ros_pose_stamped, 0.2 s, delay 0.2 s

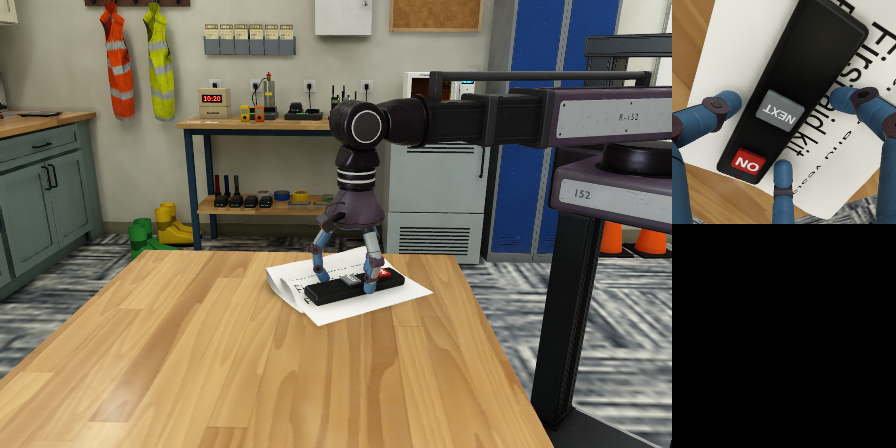R 609 -238 925, 0 0 -100, -25 -97 0, 78, tips 0 -45 147, 43 23 147, -41 22 147. Camera 1148 289 1260, -65 -69 -31, -73 68 1
pose: {position: {x: 0.6095, y: -0.2377, z: 0.9253}, orientation: {x: 0.992, y: -0.128, z: 0.000, w: 0.000}}
gripper: {position: 0.0776}
thumb: {thumb_x: 0.0000, thumb_y: -0.0454, thumb_z: 0.1467}
index: {index_x: 0.0427, index_y: 0.0234, index_z: 0.1474}
middle: {middle_x: -0.0405, middle_y: 0.0224, middle_z: 0.1467}

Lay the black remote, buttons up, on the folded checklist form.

pose: {position: {x: 0.6092, y: -0.2377, z: 0.9724}, orientation: {x: 0.992, y: -0.128, z: -0.001, w: 0.000}}
gripper: {position: 0.0742}
thumb: {thumb_x: 0.0000, thumb_y: -0.0451, thumb_z: 0.1467}
index: {index_x: 0.0396, index_y: 0.0229, index_z: 0.1464}
middle: {middle_x: -0.0391, middle_y: 0.0223, middle_z: 0.1466}
